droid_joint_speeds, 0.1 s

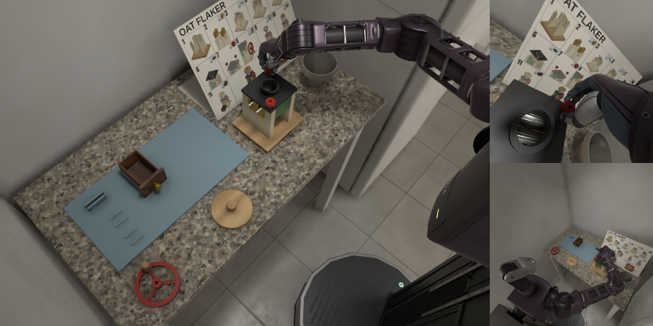R joints 68 45 -71 82 40 -74 67, 615 -277 177, 0 0 -100, 88 -48 0, 18, tips 12 22 104, 20 52 105, 5 54 105, -8 35 48, -18 34 43. Torso joints 794. Base. Camera 296 438 1001, 24 -44 -87, -87 -49 0

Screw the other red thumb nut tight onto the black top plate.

[0.00, 0.00, 0.00, 0.00, 0.00, 0.00, 0.00, 0.93, -0.019, -0.081, 0.010, 0.009, 0.041, 0.010, -0.002, 0.050, 0.010, 0.001, -0.009, 0.001, 0.000, 0.000, 0.000, 0.000, 0.000, 0.000, 0.00]
